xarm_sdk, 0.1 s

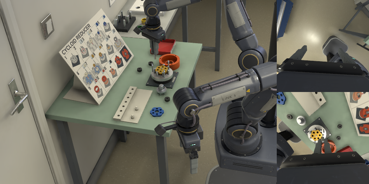R 503 -203 150, 1 1 -100, 86 -51 0, 9. L 202 460 200, 0 0 -100, 47 -88 0, 110. Base. Camera -10 1367 1186, 29 -74 -61, -95 -30 -9
right.set_servo_cartesian([503.3, -203.4, 149.6, 179.9, -0.5, 59.3])
right.set_gripper_position(66)
left.set_servo_cartesian([202.2, 460.4, 200.3, 179.8, 0.0, 28.3])
left.set_gripper_position(850)
base.move(0.0, 0.0, 0.0)

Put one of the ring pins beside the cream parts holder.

right.set_servo_cartesian([526.0, -167.1, 152.9, 179.9, -0.4, 59.3])
right.set_gripper_position(0)
left.set_servo_cartesian([202.3, 460.8, 200.0, 179.8, 0.0, 28.3])
base.move(0.1, 0.0, 0.0)
